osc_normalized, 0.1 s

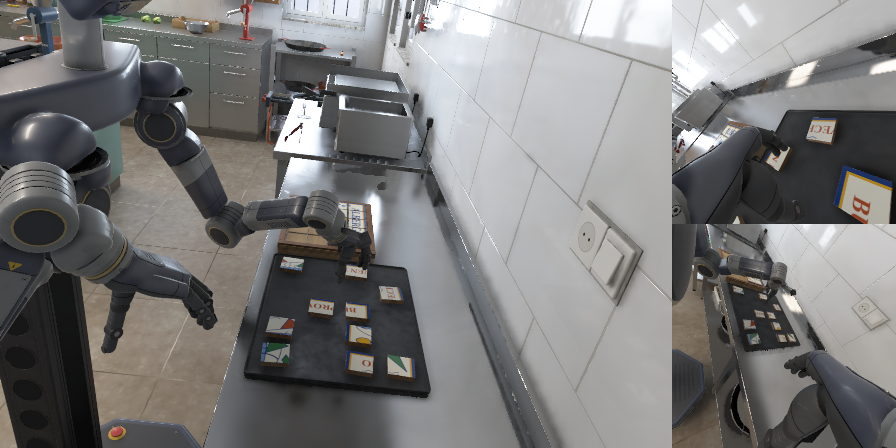R 243 -318 274, 0 0 -100, 74 67 0, 96, tips 15 -12 123, 21 106 124, 4 106 125, -13 107 122, -28 104 102. L 536 200 68, 5 6 -100, -63 -77 -7, 72, tips 15 -3 124, 24 -90 126, 7 -90 125, -10 -40 66, -21 -39 59. Base. Camera 434 -831 715, 4 89 -45, 99 2 12

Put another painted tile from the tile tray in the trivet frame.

[0.000, 0.000, 0.000, 0.000, 0.000, 0.000, -1.00, 0.000, 0.000, 0.000, 0.000, 0.000, 0.000, 0.000, 0.000, 0.000, 0.000, 0.000, 0.000, 0.000, 0.000, 0.000, 0.021, -0.135, -0.002, -0.016, -0.004, 0.132, -0.51, 0.000, 0.000, 0.000, 0.000, 0.000, 0.000, 0.000, 0.000, 0.000, 0.000, 0.000, 0.000, 0.000, 0.000, 0.000, 0.000, 0.000, 0.000]
